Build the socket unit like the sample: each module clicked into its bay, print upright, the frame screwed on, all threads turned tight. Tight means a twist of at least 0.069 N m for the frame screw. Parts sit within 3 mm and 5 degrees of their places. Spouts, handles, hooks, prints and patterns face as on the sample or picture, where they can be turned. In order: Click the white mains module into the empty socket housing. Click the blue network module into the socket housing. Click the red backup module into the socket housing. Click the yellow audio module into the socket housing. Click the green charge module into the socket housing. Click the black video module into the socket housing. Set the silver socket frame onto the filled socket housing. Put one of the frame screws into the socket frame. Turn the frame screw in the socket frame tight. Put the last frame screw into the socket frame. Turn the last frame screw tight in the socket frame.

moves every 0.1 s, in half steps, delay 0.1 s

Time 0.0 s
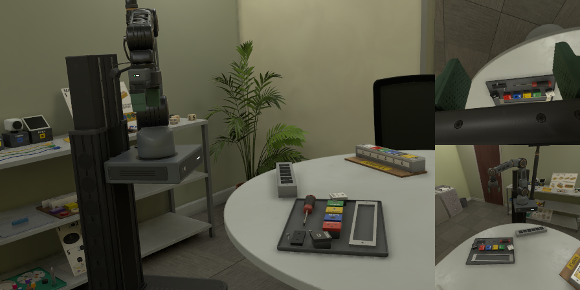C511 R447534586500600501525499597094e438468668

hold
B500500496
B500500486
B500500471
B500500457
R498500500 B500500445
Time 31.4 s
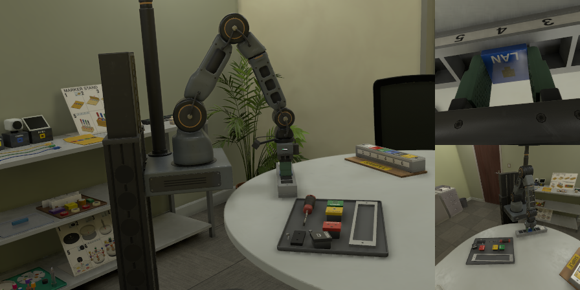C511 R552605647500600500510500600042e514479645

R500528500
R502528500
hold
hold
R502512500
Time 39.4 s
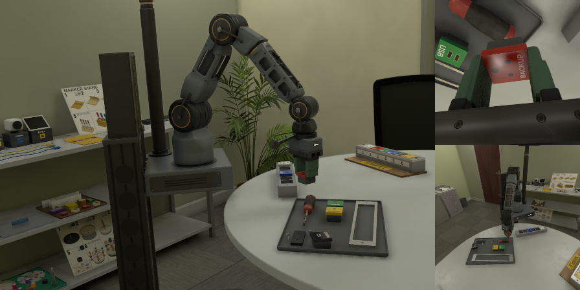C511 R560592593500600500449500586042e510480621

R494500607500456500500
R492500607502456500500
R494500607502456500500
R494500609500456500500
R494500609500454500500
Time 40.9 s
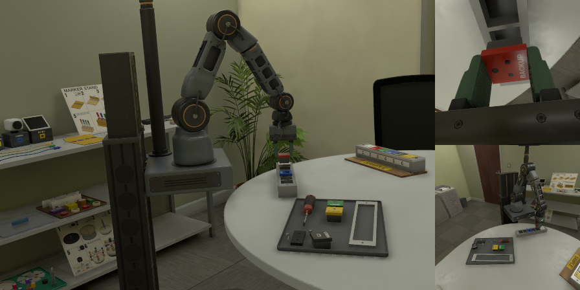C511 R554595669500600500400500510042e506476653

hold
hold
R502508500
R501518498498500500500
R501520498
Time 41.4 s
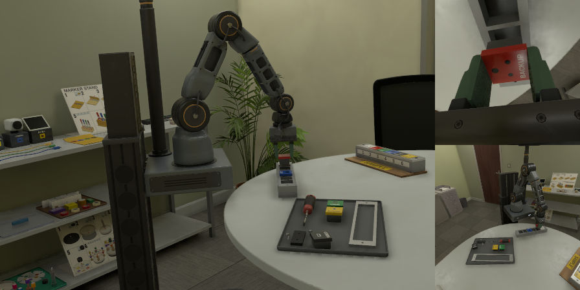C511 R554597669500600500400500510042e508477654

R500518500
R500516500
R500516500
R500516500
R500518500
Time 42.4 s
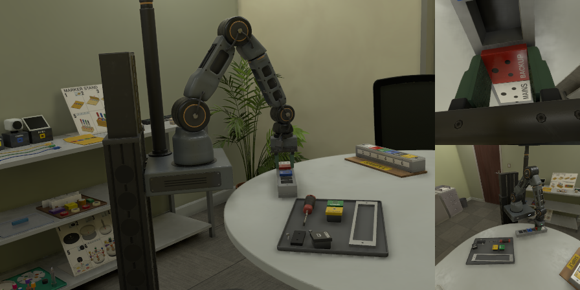C511 R554606669499600500400499510042e515481656

R500518500
R500520500
R500524500
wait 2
R500510500
R500498500
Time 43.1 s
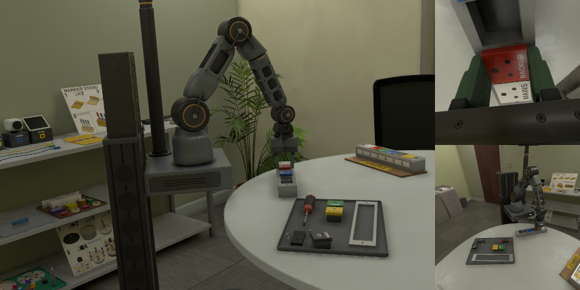C511 R554606669499600500400499510042e516481656

R500496500
hold
hold
R500500500500500500500
hold
hold
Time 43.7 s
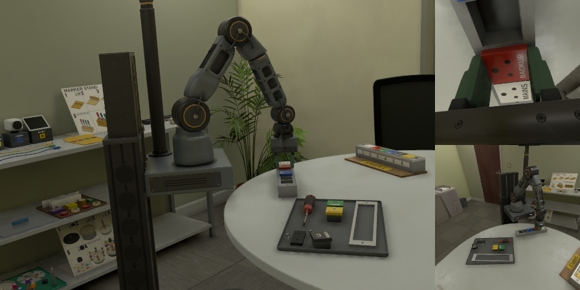C511 R554606669499600500400499510042e515481656

hold
R500500500500500500511
hold
hold
hold
R500494500
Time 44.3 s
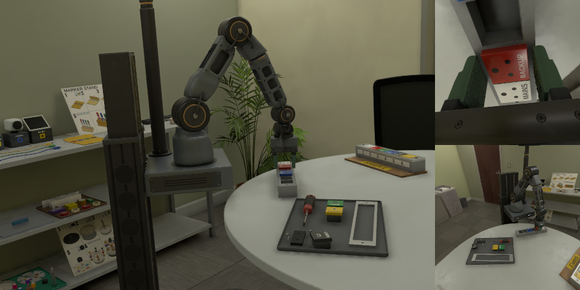C511 R554606669499600500400499510053e515481656

R500476500498500499500
R501462487
R506460457500502500500
R512468427
R516480407500504500500
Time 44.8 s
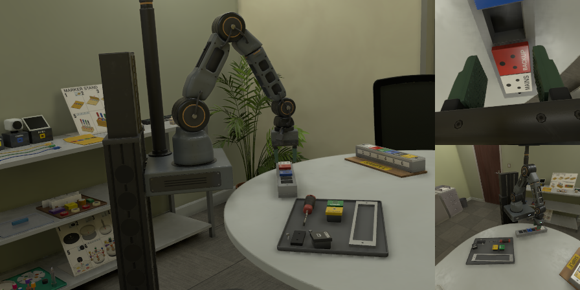C511 R555598663500600500401500510053e510477653

R516490399500506500500
R516498393498506500500
R518500390498506500500
R518500390500508500500
R518500392500508500500
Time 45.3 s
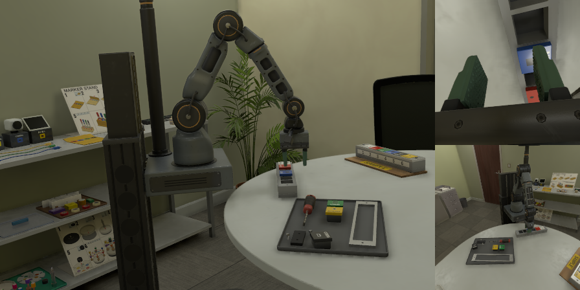C511 R559596636499600500401499515053e510477641

R516502393498508500500
R516502393498506499500
R518500390498506499500
R518500390498508500500
R518502392500508500500
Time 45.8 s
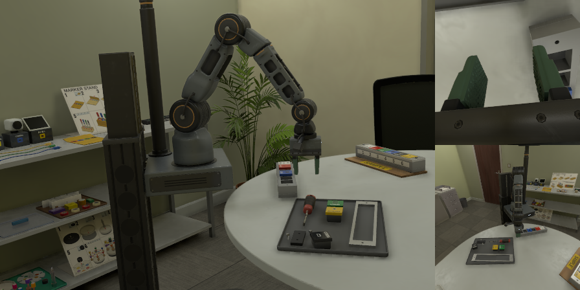C511 R565596604500600500403500523053e514481626

R518502392500506500500
R518500390498506500500
R516500393498508500500
R516502393500508498500
R517504395500506498500
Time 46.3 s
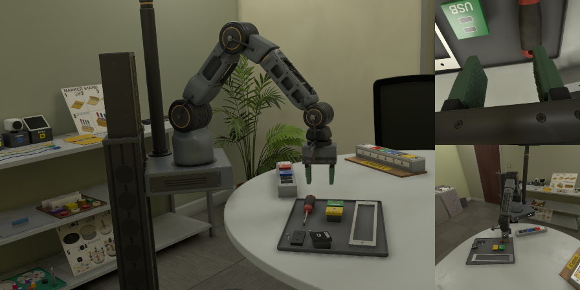C511 R569596576500600501404500529053e518489612

R517506403
R512510418498502500500
R509516444
R506516467
R503510487
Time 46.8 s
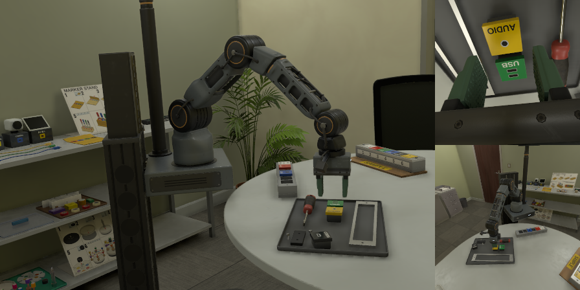C511 R572599557500600500405500531053e521499602

hold
hold
hold
R502512500
R500526500
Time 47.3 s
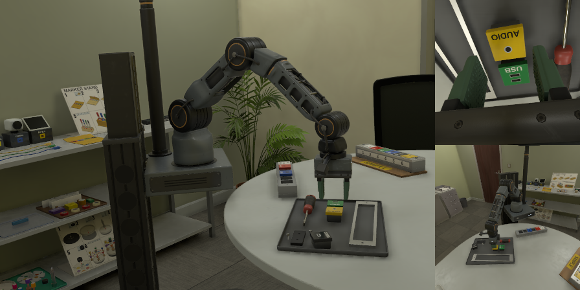C511 R572601557500600500405500531053e521499601

R500536500
R500536500
R500532500502502500500
R500524500
R500512500500500500500
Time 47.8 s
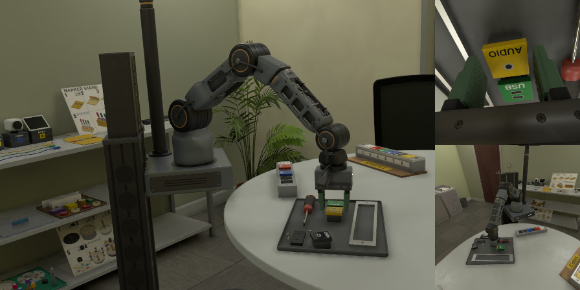C511 R572609557500600501405500532053e523504599

R500504500
hold
hold
R500500500500500500460
R500500500500500500460
R500500500500500500460
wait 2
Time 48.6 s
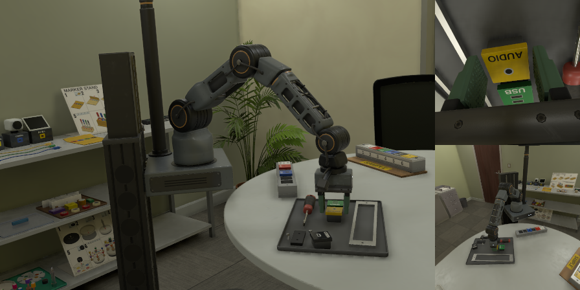C511 R572610557500600501405500531046e524504599

R500500500500500500460
R500500500500500500490
R500500500500500500490
R500490500500500500490
R500476500
R499454504
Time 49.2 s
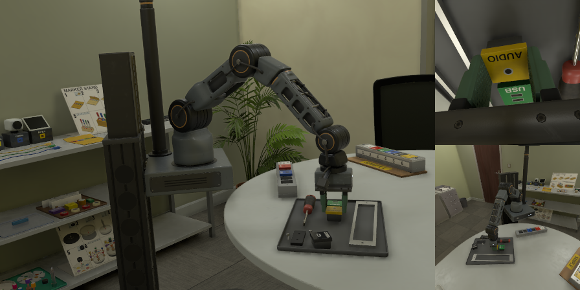C511 R573607557500600500405500531042e523503599

R497432511500502500500
R490426533500516500500
R479442565500536500500
R471464588500552500500
R467480599502562501500
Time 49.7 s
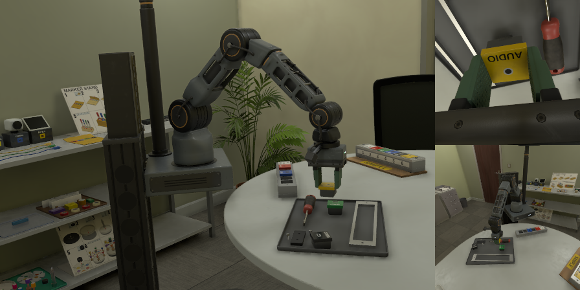C511 R568592569500600500415501552042e516489610

R466492601502568501500
R466498603502568500500
R466500603502568500500
R468500603502568500500
R468502603502568500500
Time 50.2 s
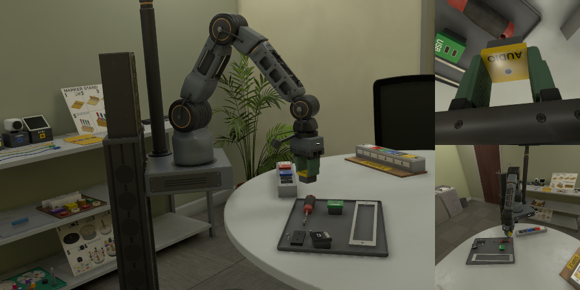C511 R559591596500600500462500592042e508478624

R466504603502568501500
R467506599502560501500
R472508592500546500500
R478512576500530500500
R484516551502514500500
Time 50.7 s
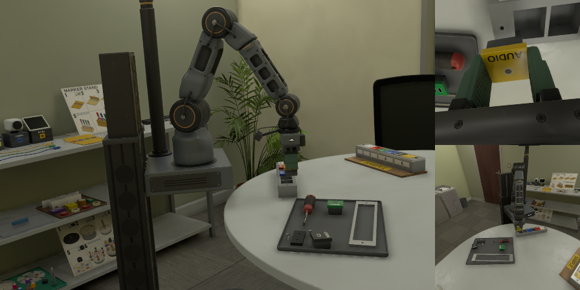C511 R551593621500600499508501600042e503474635

R492514527
R497508511
hold
hold
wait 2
R500508500
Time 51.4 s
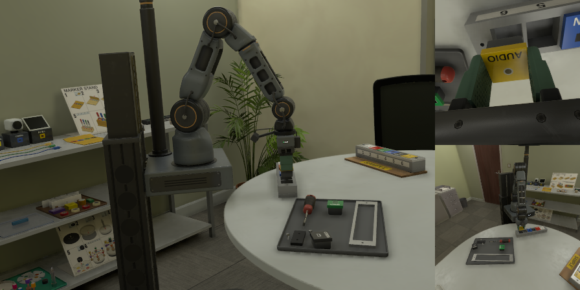C511 R550595624500600500510500600042e503474635

R500518502500500502500
R500520502
R500518502
R498516500
R500516500
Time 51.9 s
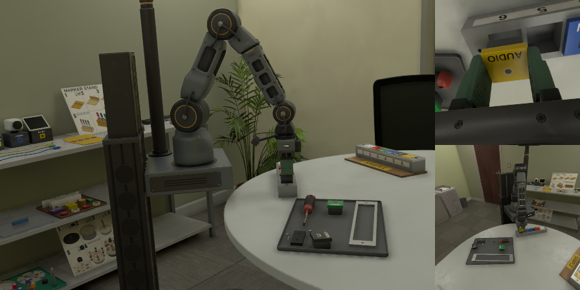C511 R550599625499600500510500600042e508476635

R500518500
R500520500
R500520500
R500518500
R502516500
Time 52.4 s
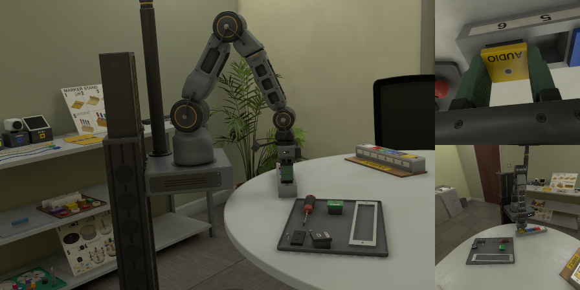C511 R550604625499600500510500600042e512479633

R500514500
R500514500
R500516500
R500520500
R500522500
hold
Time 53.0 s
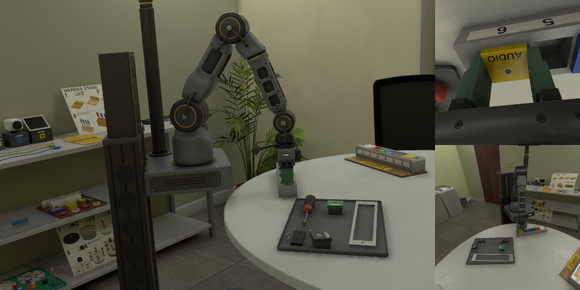C511 R550605625499600500510500600042e514479633

hold
R500510500
R500498500
R500496500
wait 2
R500500500500500500500
hold
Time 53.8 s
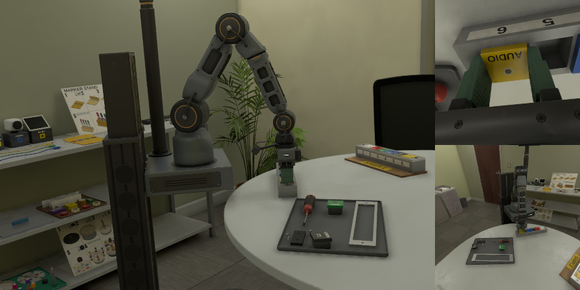C511 R550605625499600500510500600042e513479633

hold
hold
R500500500500500500511
hold
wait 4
R500492500
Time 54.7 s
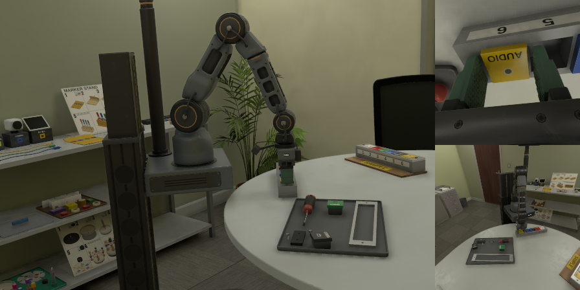C511 R550605625499600500510501600053e513479633

R500474500502500500500
R507462486
R522460455500502500500
R537468425500506500500
R544482406500510500500
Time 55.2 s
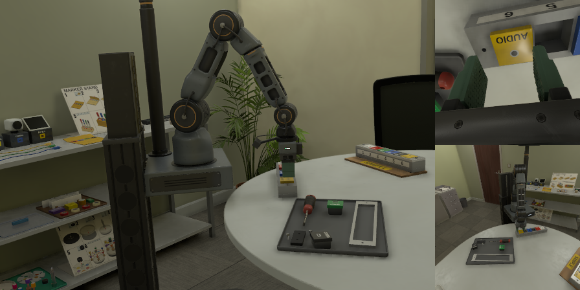C511 R553598619500600500511500599053e508477631

R547492399500512500500
R548498397498512500500
R550500397498512500500
R550502397500512500500
R549502399500512500500
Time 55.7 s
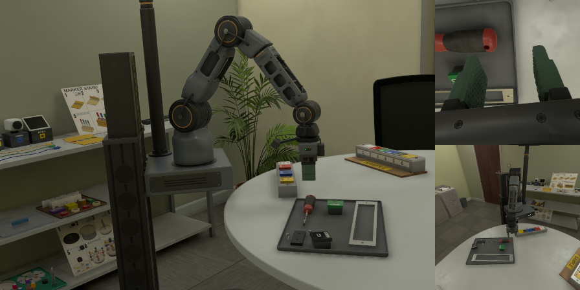C511 R566596592499600501522500598053e516485618

R546506404498510499500
R539510418498506499500
R527516442
R516518467500502500500
R507510488
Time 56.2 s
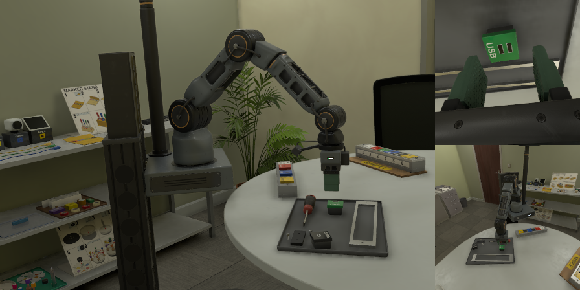C511 R576599571500600501528500596053e522495608

hold
R500500500498500499500
hold
hold
R500512502
